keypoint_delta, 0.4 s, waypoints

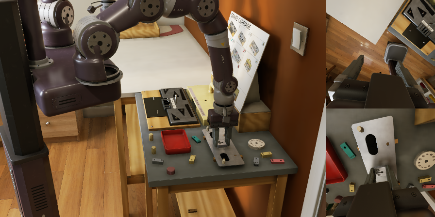R 195 659 1056, 0 100 0, 99 -1 14, 32. L -232 408 1528, 0 100 0, 52 0 -85, 94. Base. Camera 688, -1 45 90, 100 1 0

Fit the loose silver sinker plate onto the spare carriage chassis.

R483465510515500502483501497 L500500500500500500500500500 B499500500
